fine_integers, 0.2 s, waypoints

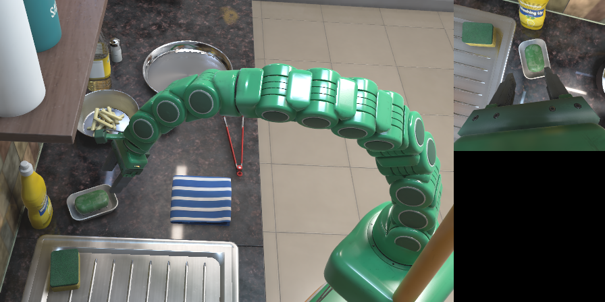R 626 524 134, 25 42 -87, 92 -37 9, 58. Camera -104 958 1231, 42 -49 -76, -70 -71 7
62643,52351,13393,-23458,-16251,-6727,5791

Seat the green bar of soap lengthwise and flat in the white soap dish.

done
